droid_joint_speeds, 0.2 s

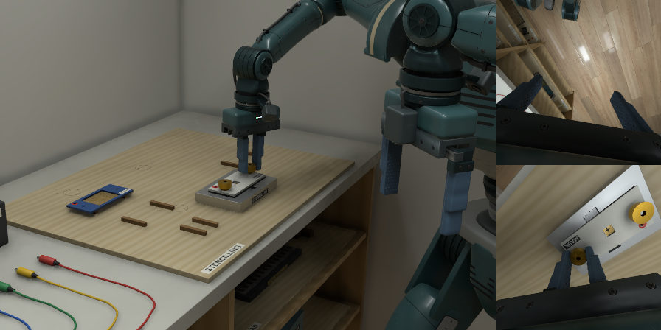R joints 41 103 -62 128 85 -68 104, 276 -419 57, 0 0 -100, 97 25 0, 23. L joints 117 63 -96 126 -69 98 -116, 341 238 246, 0 0 -100, 0 100 0, 110. Torso joints 410. Base. Camera 819 887 567, -36 -87 -34, -93 37 2

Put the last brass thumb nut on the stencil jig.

[0.40, -0.05, -0.37, -0.01, -0.05, -0.07, 2.19, 0.87, -0.01, 0.01, -0.01, 0.01, -0.02, -0.02, 0.00, 0.00, 0.008, 0.000, 0.000, 0.00]
